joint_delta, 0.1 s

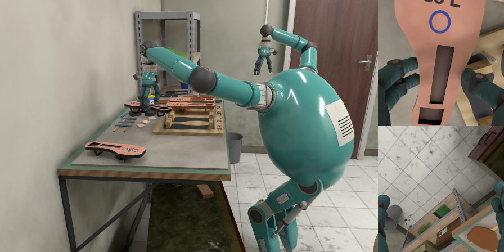R joints 148 95 -80 116 126 -109 -31, 372 -279 192, 0 0 -100, 0 100 0, 126, tips 0 -75 146, 12 74 147, -12 74 147. L joints 101 119 -58 90 -72 106 -71, 384 562 138, 0 2 -100, 30 -95 -2, 49, tips 0 33 145, 12 -34 146, -12 -33 146. Torso joints 372. Base. Camera -618 1293 466, 69 -65 -33, -69 -72 -1

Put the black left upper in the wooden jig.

L503499537583535509663485t500468488i500527493m500526493 B500500500
